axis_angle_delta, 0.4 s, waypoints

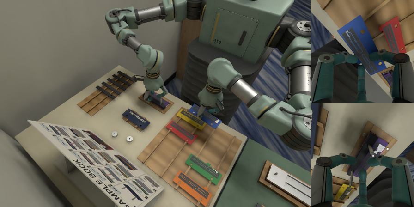R 369 -185 38, -4 1 -100, -100 -3 4, 28, tips 0 -24 133, 17 12 131, -18 12 132. L 324 73 93, -3 0 -100, 100 -3 -3, 26, tips 0 25 133, 15 -11 132, -15 -11 131. Base. Camera 819 204 708, -49 -41 -77, -65 76 1

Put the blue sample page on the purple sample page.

right position: 2.1 -4.4 4.9; rotation: -0.31 -0.95 0.01 1.3; gripper: 3.0; thumb: 0.0 0.1 -0.1; index: 0.2 0.0 0.1; middle: -0.2 0.0 0.1
left position: 0.5 -10.3 0.0; rotation: -0.07 -0.80 0.60 2.8; gripper: 1.1; thumb: 0.0 -0.4 -0.2; index: -0.1 0.3 -0.1; middle: 0.1 0.3 -0.1
base: 0.0 0.0 0.0
